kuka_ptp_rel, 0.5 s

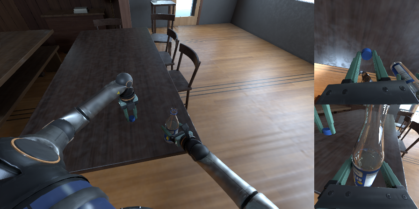R joints 46 -7 -83 50 -146 3 12, 506 236 97, 46 81 -35, 87 -49 2, 66. L joints 22 47 -13 90 -130 102 72, 424 416 116, 0 0 -100, 89 -45 0, 31. Torso joints 382. Camera 108 46 675, 59 40 -70, 56 -83 0

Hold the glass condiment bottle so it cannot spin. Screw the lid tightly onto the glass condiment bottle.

R: PTP_REL {A1 0.01, A2 0.01, A3 -0.03, A4 -0.02, A5 0.05, A6 -0.03, A7 -0.01}
R: GRIP(56.0)
L: PTP_REL {A1 21.52, A2 0.36, A3 -19.12, A4 5.44, A5 10.78, A6 7.71, A7 36.65}
L: GRIP(0.0)
